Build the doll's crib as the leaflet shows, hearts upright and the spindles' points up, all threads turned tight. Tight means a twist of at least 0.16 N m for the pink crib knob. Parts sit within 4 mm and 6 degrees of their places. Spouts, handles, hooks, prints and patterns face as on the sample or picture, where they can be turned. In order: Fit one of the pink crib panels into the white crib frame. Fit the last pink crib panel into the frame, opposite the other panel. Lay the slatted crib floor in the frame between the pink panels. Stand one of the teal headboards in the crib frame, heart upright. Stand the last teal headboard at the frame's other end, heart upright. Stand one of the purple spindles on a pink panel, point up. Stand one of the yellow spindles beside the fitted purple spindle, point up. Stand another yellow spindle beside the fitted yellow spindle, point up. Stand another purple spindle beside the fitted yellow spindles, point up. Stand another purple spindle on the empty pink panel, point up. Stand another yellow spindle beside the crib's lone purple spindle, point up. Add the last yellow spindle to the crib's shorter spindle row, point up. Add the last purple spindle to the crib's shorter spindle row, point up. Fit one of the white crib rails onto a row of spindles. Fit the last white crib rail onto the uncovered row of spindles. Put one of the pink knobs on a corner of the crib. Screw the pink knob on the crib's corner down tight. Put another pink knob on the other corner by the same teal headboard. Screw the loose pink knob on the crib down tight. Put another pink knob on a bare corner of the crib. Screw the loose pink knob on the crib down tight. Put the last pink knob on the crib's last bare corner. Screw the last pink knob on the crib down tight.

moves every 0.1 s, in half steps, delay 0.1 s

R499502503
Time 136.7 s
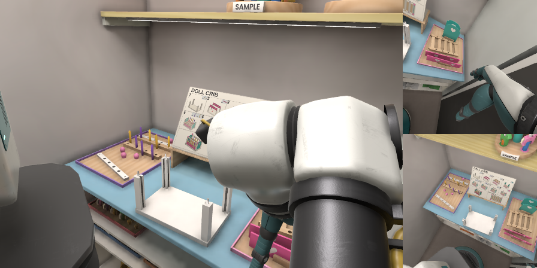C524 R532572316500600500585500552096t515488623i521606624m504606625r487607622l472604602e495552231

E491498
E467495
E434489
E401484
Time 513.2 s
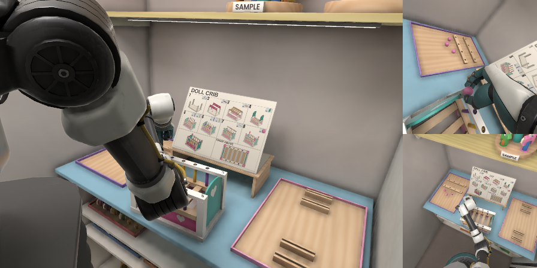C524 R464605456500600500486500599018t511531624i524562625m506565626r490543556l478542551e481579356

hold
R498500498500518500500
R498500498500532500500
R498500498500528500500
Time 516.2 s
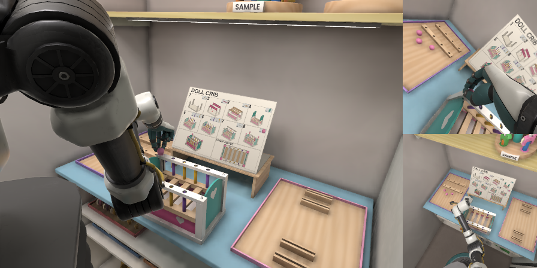C524 R464605457500600500531500595011t522539622i524563625m506566625r490541560l479540555e469580357

Rt491474503i500512501r500500502
Rt496487500r500500502l500500502
Rt499497500m500501500r500500502l501500502
Rt501502500r500500502
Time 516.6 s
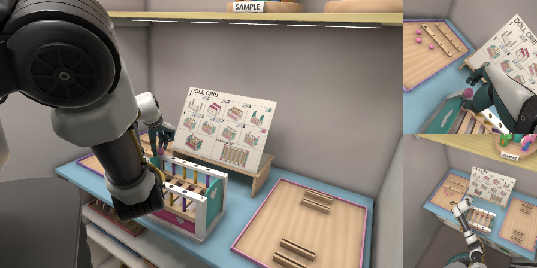C524 R464605456500600500531500595045t514516625i524575626m506576626r490541564l478539558e469580357

R498502498t501503500r500500502l501500501
Rl500500501
Rr500499501
Rr500499501
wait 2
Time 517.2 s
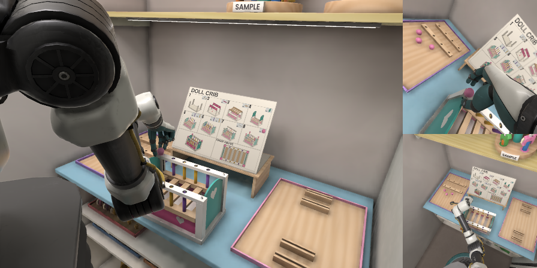C524 R464605456500600500531500595042t515518625i524575626m506576626r490540566l478539559e469580357

hold
R498500498502498500500t500505500i500494500m500495500
R500500498502494500500
R503502495500490500500t500505500m500495500
R507502495500482500500t501505499i500498499m500498499
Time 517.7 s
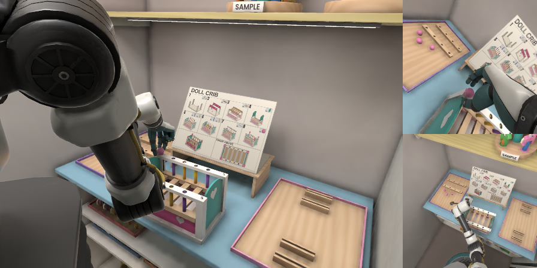C524 R464605456500600501529499596034t515522625i524570626m506571626r490540566l478539559e470580356

R505502495500456500500t501500500i500499500m500499500
R504500497500428500500t500501500m500499500
R502500498500412500500
R500500500500414500500
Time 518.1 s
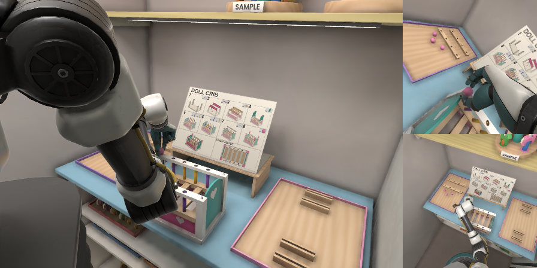C524 R466606455500600500495500600030t515524624i524569626m506570625r490540566l478539559e482579355

R498500498500442500500
hold
R496500499500494502500
hold
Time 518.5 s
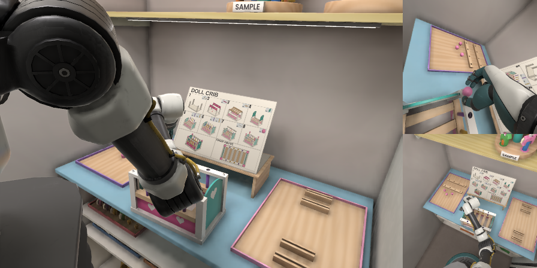C524 R466605455501600500463500593029t515525624i524569626m506569625r490540566l478539559e488576357

hold
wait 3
R500502498
hold
hold
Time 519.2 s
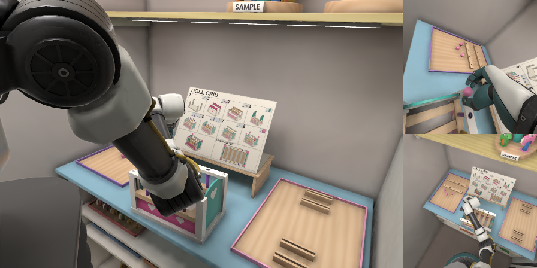C524 R466606455500600500463500593029t515525624i524569626m506569625r490540566l478539559e488576357

hold
Rt500505500i500494500m500495500
R498500500500502500500
Rt500505500i500494500m500495500
Rt500499500i500496500m500495500
R498502498500502498500t501509498i499496499m500497499r500500499
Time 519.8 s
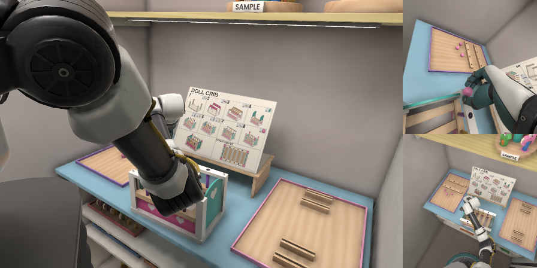C524 R466605455500600500463500593022t515527625i524563626m506564625r490540566l478539559e488576357

R498502498500504498500t502521493i498491496m500492496r500500497l501500498
R500502498500506500500t503532488i498487495m499488494
R500500498502508500500t503531488i498486495m499487494r500500497l501501497
R498500500502512500500t503531488r500500497
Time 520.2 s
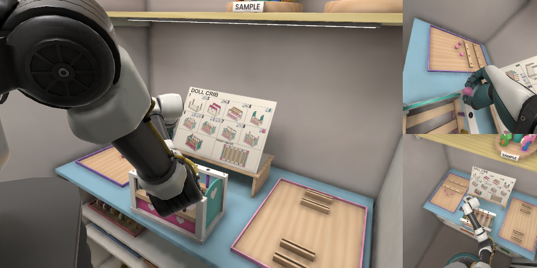C524 R466606455500600500466500594018t515529624i524561625m506563625r490540564l479539558e488577356

R498500500500518500500i497485494m500487494l501500498
R498500502500532500500t504530488r500500497l500500498
R498500502500542500500i498486495l500500498
R498500500502532500500
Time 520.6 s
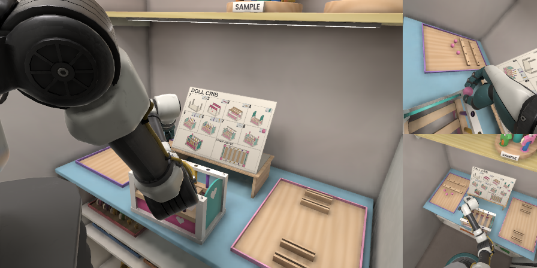C524 R466606455500600500481500598017t512530624i523560625m506563625r490540561l479540555e483578356

R498500500502516500500t509529489i498488496r500501497l500501498
hold
Rt511526490i498489496l500501498
R500500498t511525491i498490496m499487494r500501498l500501498
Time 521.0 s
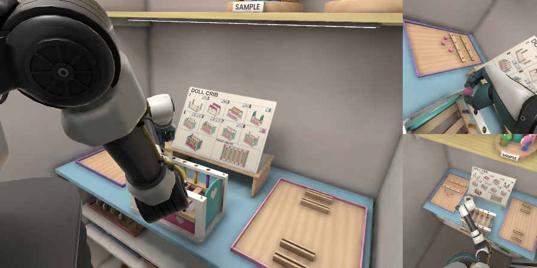C524 R466606456500600501492499600017t510530624i524560625m507564625r490541558l478541552e481579355

R498500498500510500500t511524491
R498500498500526500500t511524492m499487495r500501499
R498500498500530500500t512524492r499502499
R498500498500520500500t513525491m499486494
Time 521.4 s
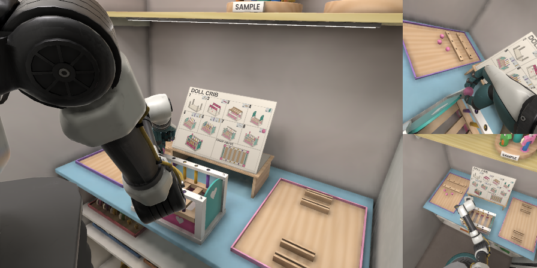C524 R466606456500600500504500600017t509530624i524560625m507565625r490542556l478542551e478580355

hold
Rt516524492
hold
hold
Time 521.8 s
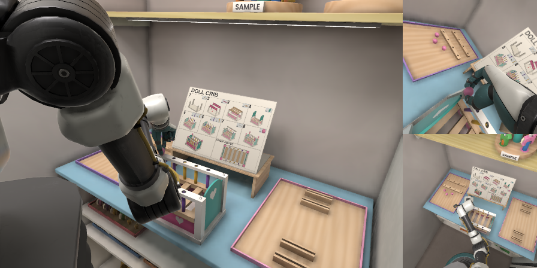C524 R466606456500600500506500600017t509530624i524559625m507565625r490543556l478542551e477580355

R498500498500518500500t518524492
R498500498500532500500
R498500498500530500500
hold
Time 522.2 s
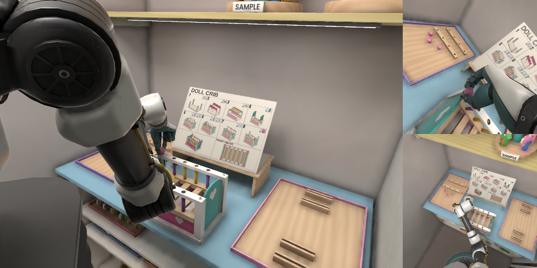C524 R465605456500600501520500598004t524541621i523556623m506564625r490543556l478542551e473580356

Rt494514494i499493498m499487495
Rt492508497
Rt492506498i499494498m500492497
Rt493504499i499494499m500493498
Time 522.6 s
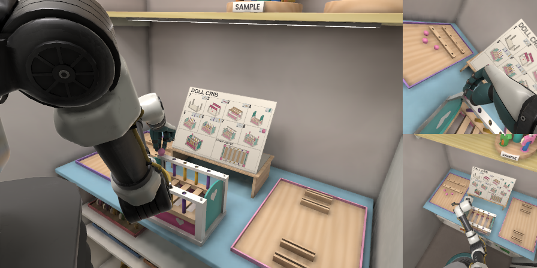C524 R465606456500600500522500598000t524546620i523555624m506559624r490543556l478542551e473580356

Rt492501500i500496499m500494498
Rt493499501i500497500m500496499
Rt492496501i500499499m500498499r500500501l500499501
Rt491487503i501508501m500506500r501497503l501498503
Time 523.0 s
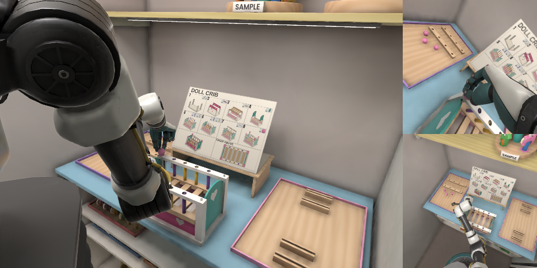C524 R465605456500600501522500598000t524545621i523556625m506559625r490543556l478542551e473580356

Rt491477504i501515501m500514501r501497506l501499505
Rt491475504i501517501m500516501r500498509l501498507
Rt491474502i500513500
Rt493481500m500505500r500501504l500499504
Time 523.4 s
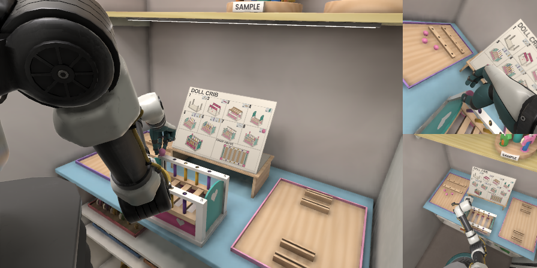C524 R466605456500600500522500598037t516521625i524572625m506574625r490540564l479539558e473580356

Rt498494500r500500502
Rt501501500
Rt502505500
Rt502504500
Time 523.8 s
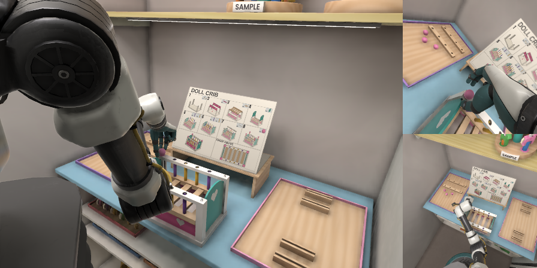C524 R466606456500600500522500598044t514516624i524575625m506575625r490540566l478539560e473580356

hold
hold
hold
hold
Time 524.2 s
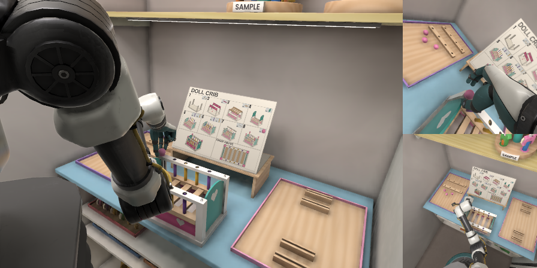C524 R466606456500600500522500598042t515518624i524575625m506575625r490540566l478539560e473580356

hold
R498502498500498500500t500505500i500495500m500495500
R500502498500494500500
R507500493500488500500m500495500
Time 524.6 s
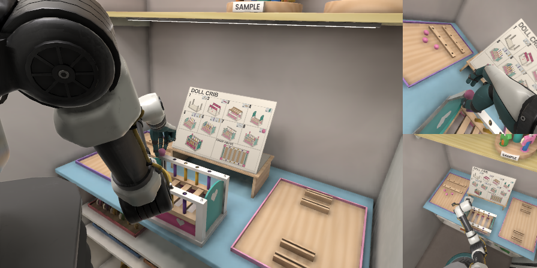C524 R466606456500600500520500598035t515522624i524572625m506572625r490540566l478539560e473580355

R512500488500480500500i500499500
R511500490500460500500t501512497i499495499m500494498r500501498l501500498
R503500495500440500500t500504499i500498500m500497499r500500499l501500500
R500500498500428500500t501512497i499494499m500494498r500500498l500500498
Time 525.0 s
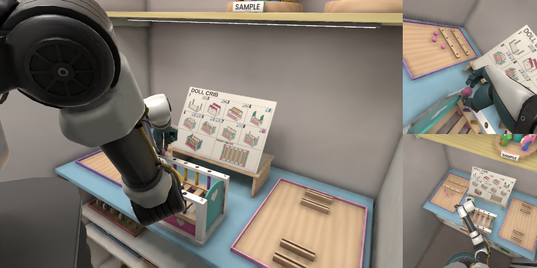C524 R467606454500600500495500600025t516527623i523567625m506566624r490540565l479539559e483579354

R500500500502430500500t498497501i500502501m500503501r500500501l500500501
R500500500502452500500t498496501
Rt496495502i501503501
Rt498497501
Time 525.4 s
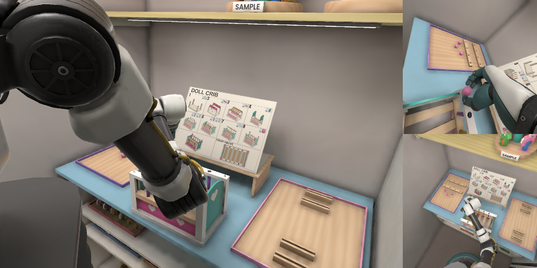C524 R468606454500600500463500593030t515524624i523569626m506569625r490540566l479539560e491576355

Rt499500500
Rt501501499
Rt501508499i500494499m500495500
Rt501506500i500494500
Ri500494500m500495500
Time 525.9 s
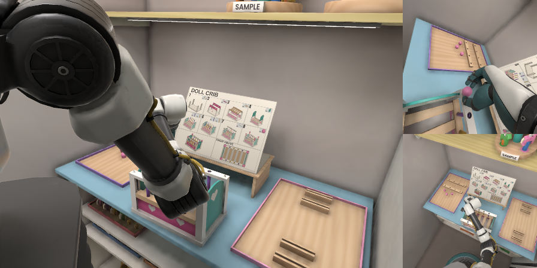C524 R468606454500600500463500593024t515527625i524565625m506566625r490540566l479539560e491576355

Rt500499500i500496500m500495500
R498502500500502500500i500499500m500495500
Rm500495500
R498502498500504500500t501510498i499496499m500498499
